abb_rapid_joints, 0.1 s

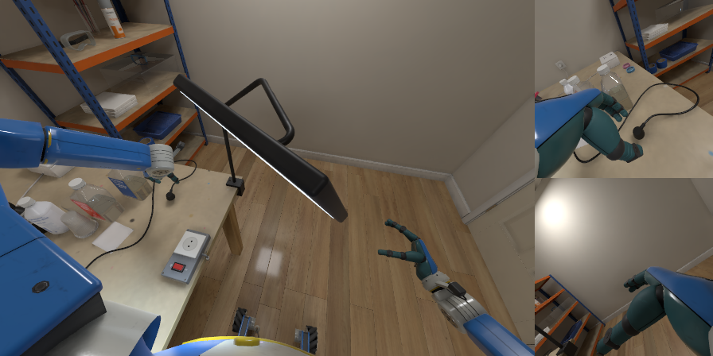R joints -10 58 -29 93 22 31 111, 476 -291 131, 37 93 -9, 93 -37 1, 96, tips 15 -12 123, 21 106 124, 4 106 125. L joints 76 83 -110 104 -131 65 -27, 532 489 157, 29 -4 -96, -1 -100 3, 58, tips 15 -11 125, 21 -83 126, 4 -83 125. Torso joints 679. Base. Camera 130 17 709, 66 14 -74, 21 -98 0
T_ROB_R: MoveAbsJ [-10.2,58.1,-28.5,92.9,21.8,30.7,110.6], vmax, fine, tool0;
T_ROB_R: g_MoveTo 96.0;
T_ROB_R: Set_thumb [15.0,-12.0,123.1];
T_ROB_R: Set_index [21.2,105.6,124.3];
T_ROB_R: Set_middle [4.0,106.3,125.3];
T_ROB_L: MoveAbsJ [76.1,83.1,-110.0,104.4,-131.2,65.2,-26.9], vmax, fine, tool0;
T_ROB_L: g_MoveTo 57.7;
T_ROB_L: Set_thumb [15.2,-10.7,124.6];
T_ROB_L: Set_index [21.1,-83.5,125.6];
T_ROB_L: Set_middle [4.2,-83.2,125.5];
Set_torso [679.3];
Set_base [0.0,0.0,0.0];

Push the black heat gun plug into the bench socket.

T_ROB_R: MoveAbsJ [-10.1,58.1,-28.6,92.9,21.8,30.7,110.6], vmax, fine, tool0;
T_ROB_L: MoveAbsJ [71.6,77.5,-112.1,100.1,-136.7,69.7,-21.6], vmax, fine, tool0;
T_ROB_L: g_MoveTo 57.4;
T_ROB_L: Set_thumb [15.4,-10.5,124.6];
T_ROB_L: Set_index [21.0,-83.0,124.7];
T_ROB_L: Set_middle [4.2,-83.1,125.4];
Set_base [0.0,-0.1,0.0];
